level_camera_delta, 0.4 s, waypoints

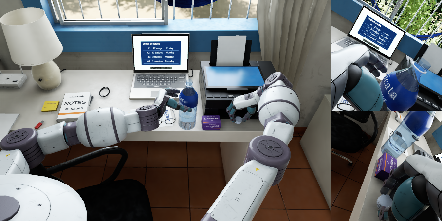R 339 893 872, -1 100 9, -98 -3 19, 25, tips 22 34 153, 34 80 154, 9 79 154. L 60 777 873, 80 47 37, 41 1 -91, 104, tips 21 4 153, 30 -120 154, 6 -121 154. Camera 948, -1 69 72, 100 2 0

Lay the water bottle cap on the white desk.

R501531503500500499485t500517495i499493498m500493498 L440466473500501500501t500500500m500500500
